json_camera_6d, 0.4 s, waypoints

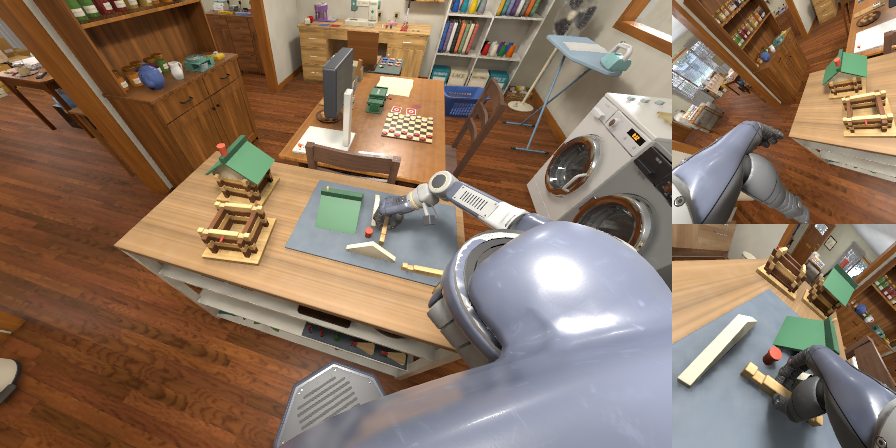R 170 8 774, -6 61 79, -96 -24 11, 11, tips 15 34 124, 23 60 125, 7 59 126, -10 40 62, -21 40 56. L -474 10 270, 0 63 78, 47 69 -55, 96, tips 15 12 123, 21 -106 124, 4 -106 125, -13 -107 122, -28 -104 102. Base. Head -28 51. Camera 645, 0 -62 -78
{"right": {"position": [0.170, 0.008, 0.774], "rotation": [-0.256, 0.758, -0.600, -0.965, -0.240, 0.108], "gripper": 0.011, "thumb": [0.015, 0.034, 0.124], "index": [0.023, 0.060, 0.125], "middle": [0.007, 0.059, 0.126], "ring": [-0.010, 0.040, 0.062], "little": [-0.021, 0.040, 0.056]}, "left": {"position": [-0.474, 0.010, 0.270], "rotation": [0.881, -0.370, 0.295, 0.473, 0.687, -0.551], "gripper": 0.096, "thumb": [0.015, 0.012, 0.123], "index": [0.021, -0.106, 0.124], "middle": [0.004, -0.106, 0.125], "ring": [-0.013, -0.107, 0.122], "little": [-0.028, -0.104, 0.102]}, "base": [0.000, 0.000, 0.000], "head": [-0.493, 0.895]}

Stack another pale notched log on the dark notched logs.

{"right": {"position": [0.166, -0.027, 0.729], "rotation": [-0.256, 0.758, -0.600, -0.965, -0.241, 0.108], "gripper": 0.000, "thumb": [0.017, 0.049, 0.119], "index": [0.022, 0.054, 0.123], "middle": [0.006, 0.051, 0.122], "ring": [-0.010, 0.040, 0.059], "little": [-0.020, 0.041, 0.054]}, "left": {"position": [-0.473, 0.010, 0.270], "rotation": [0.881, -0.371, 0.295, 0.473, 0.687, -0.551], "gripper": 0.096, "thumb": [0.015, 0.012, 0.123], "index": [0.021, -0.106, 0.124], "middle": [0.004, -0.106, 0.125], "ring": [-0.013, -0.107, 0.122], "little": [-0.028, -0.104, 0.102]}, "base": [0.000, 0.000, 0.000], "head": [-0.491, 0.893]}
